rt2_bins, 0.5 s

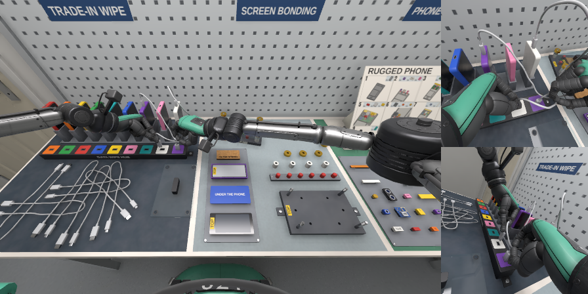R 504 143 90, 9 52 -85, 51 70 49, 0, tips 18 39 107, 19 51 108, 7 45 63, -10 43 56, -22 41 51. L 521 229 87, -9 -58 -81, -99 -6 16, 0, tips 16 -40 126, 17 -51 125, 7 -45 63, -10 -43 56, -22 -42 51. Base. Head 0 43. Camera 119 0 488, 67 0 -74, 0 -100 0

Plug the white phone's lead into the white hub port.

0 126 129 128 128 130 123 254 128 128 128 128 128 128 128 128 128 128 128 128 128 128 128 129 126 126 128 128 120 255 128 128 128 128 128 128 128 128 128 128 128 128 128 128 128 128 128 128 128 128
